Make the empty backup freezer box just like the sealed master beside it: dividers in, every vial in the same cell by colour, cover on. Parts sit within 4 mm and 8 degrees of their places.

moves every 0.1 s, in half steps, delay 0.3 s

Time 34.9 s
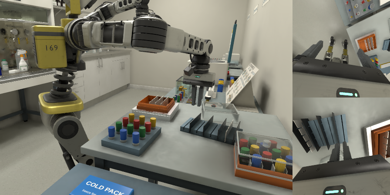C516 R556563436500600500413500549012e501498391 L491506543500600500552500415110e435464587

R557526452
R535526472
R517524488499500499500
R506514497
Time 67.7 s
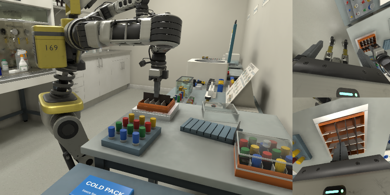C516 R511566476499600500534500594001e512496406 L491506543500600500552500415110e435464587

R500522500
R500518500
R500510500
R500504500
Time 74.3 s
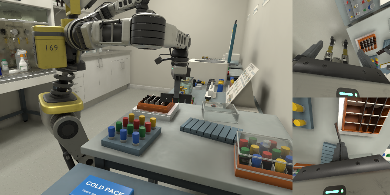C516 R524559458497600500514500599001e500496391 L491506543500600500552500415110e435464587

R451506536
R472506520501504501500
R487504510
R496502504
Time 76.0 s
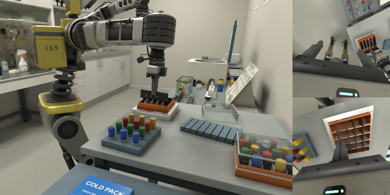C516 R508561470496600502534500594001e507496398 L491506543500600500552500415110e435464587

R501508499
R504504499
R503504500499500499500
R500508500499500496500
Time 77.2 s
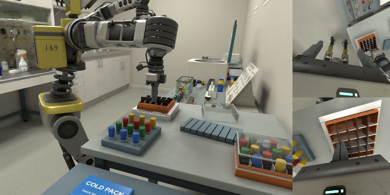C516 R508570470499600500534500594001e508498400 L491506543500600500552500415110e435464587

hold
hold
R500502500500500500511
hold
hold
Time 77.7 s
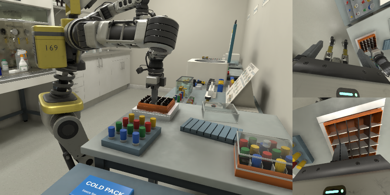C516 R508572470500600500534500594001e508498400 L491506543500600500552500415110e435464587

hold
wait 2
R501472499
R504444493500498500500
R515442479500486500500
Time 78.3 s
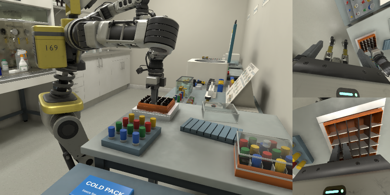C516 R508572470500600500534500594012e508498400 L491506543500600500552500415110e435464587

R523452464499472501520
R523470467499456501500
R518486476500444500500
R514494480500440500500
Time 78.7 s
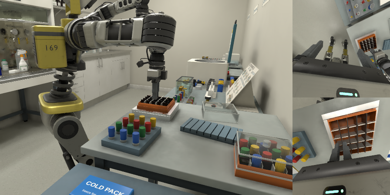C516 R510562467500600500527500596015e504496394 L491506543500600500552500415110e435464587

R512496481500438500500
R511498483500438500500
R510498484500438500500
R511498486500438500500
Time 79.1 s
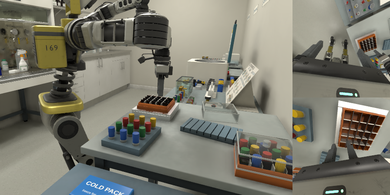C516 R514558460499600500480500598032e500497390 L491506543500600500552500415110e435464587

R511500486500438500500
R510500484500438500500
R510500484501438499500
R511498486501438499500
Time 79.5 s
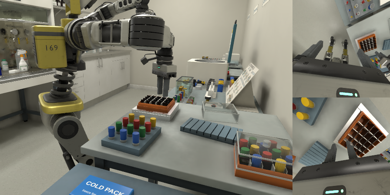C516 R517558457499600500437500578032e498498388 L491506543500600500552500415110e435464587

R510498487500438500500
R510500487500438500500
R510502487500438500500
R511500486500438500500
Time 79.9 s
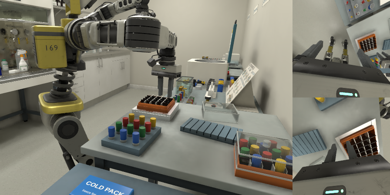C516 R519558454500600500411500545032e495498386 L491506543500600500552500415110e435464587

R510500484500440500500
R508500486500440500500
R511500486500438500500
R511500486500438500500
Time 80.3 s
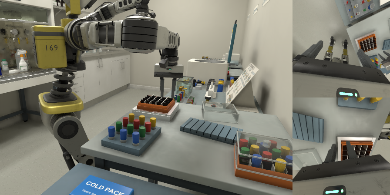C516 R521558451500600500400500500032e493499384 L491506543500600500552500415110e435464587

R510500484500438500500
R511500483500438500500
R511500483500438500500
R511500483500438500500
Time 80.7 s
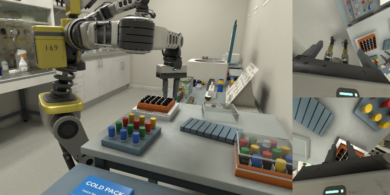C516 R523558448500600500411500454032e491499383 L491506543500600500552500415110e435464587

R512500481500440500500
R514500483500448500500
R511500486500456500500
R507500490500468500500
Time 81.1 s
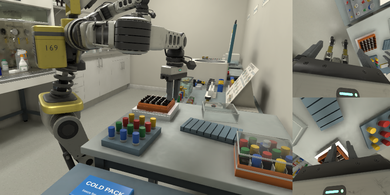C516 R526558444500600500442500419032e489499381 L491506543500600500552500415110e435464587

R504500493500482500500
R503500494500492500500
R501500499
hold
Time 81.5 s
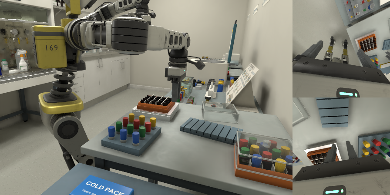C516 R528558441500600500468500405032e488499381 L491506543500600500552500415110e435464587

hold
hold
B492500500
B479500500
B465500500
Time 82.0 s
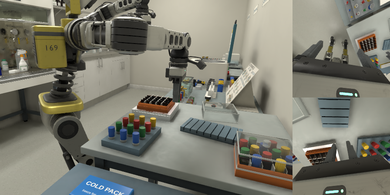C516 R528558440500600500470500405032e488499381 L491506543500600500552500415110e435464587

B454500500
B446500500
B442500500
B442500500
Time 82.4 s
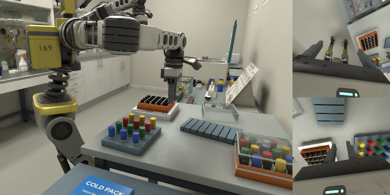C516 R519558435499600500470500405032e476499374 L481506537500600500552500415110e423464580

B446500500
B454500500
B464500500
B477500500
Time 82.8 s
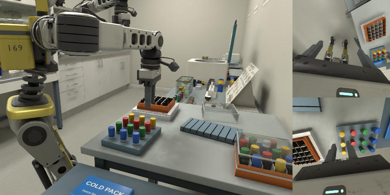C516 R497558421500600500470500405032e454499360 L459506524500600500552500415110e402464566

hold
hold
hold
hold
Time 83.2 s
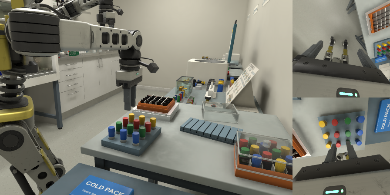C516 R484557414500600500470500405032e445499354 L447506516500600500552500415110e392464561

hold
hold
hold
R481504493500504500500
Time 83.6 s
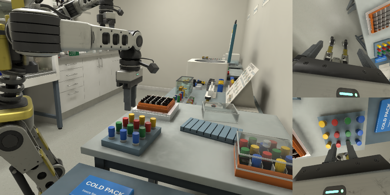C516 R485558415500600500470500405032e445499355 L448506517500600500552500415110e393464561

R464510485500506500500
R460524484500506500500
R466534486
R479532490500502500500
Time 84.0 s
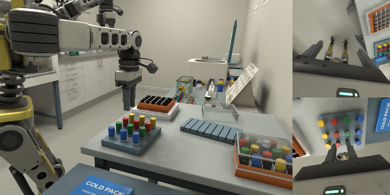C516 R482558413500600500468500405032e442500353 L448506517500600500552500415110e393464561

R493522496
hold
R500504500
hold
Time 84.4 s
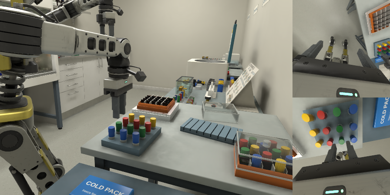C516 R476565411500600500466500406032e438500351 L448506517500600500552500415110e393464561

hold
hold
hold
hold
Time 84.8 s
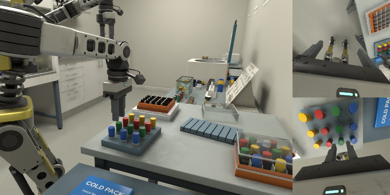C516 R476566411500600500466500406032e438500351 L448506517500600500552500415110e393464561

R500516500
R500532500
R500534500
R500526500
R500516500
hold
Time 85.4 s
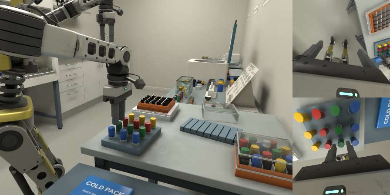C516 R476571411500600500466500406032e439500351 L448506517500600500552500415110e393464561

hold
R500500500500500500484
hold
hold
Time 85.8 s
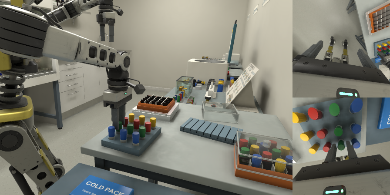C516 R476573411500600500466500406032e440500352 L448506517500600500552500415110e393464561

hold
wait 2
R500474500
R501444501
R507418510
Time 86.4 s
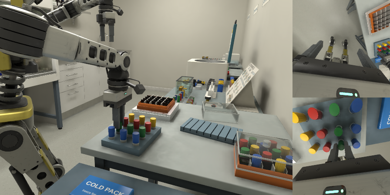C516 R476572411500600500466500406020e440500352 L448506517500600500552500415110e393464561

R517410525
R539438557
R561476589
R571496605e603490586 Le500500500
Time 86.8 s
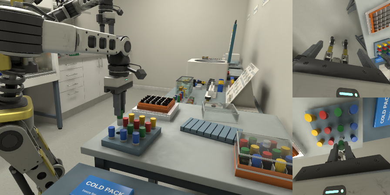C516 R479555415500600500466500406020e441499352 L448506517500600500552500415110e393464561

R571502605
R573500603
R573502603
R573502603
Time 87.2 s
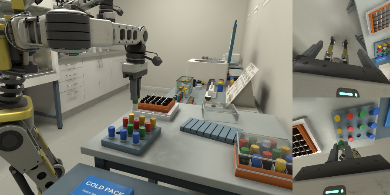C516 R493554434499600500466499406020e462497370 L448506517500600500552500415110e393464561

R571502605
R571502605
R570504601
R564506589
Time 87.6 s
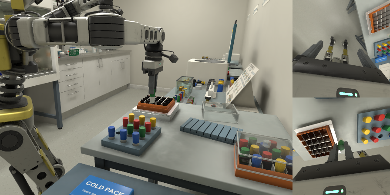C516 R511554460499600500466499406020e476497394 L448506517500600500552500415110e393464561

R554508574
R538510550
R523512528
R513510510
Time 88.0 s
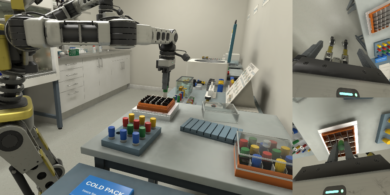C516 R524555478499600500466499406020e480498420 L448506517500600500552500415110e393464561

hold
hold
R500500500
hold
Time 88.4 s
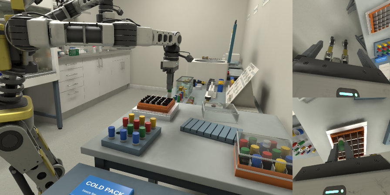C516 R526556481500600500466500406020e479499426 L448506517500600500552500415110e393464561

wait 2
R500516500
R500534500
R501542499
R500540500
R500530500
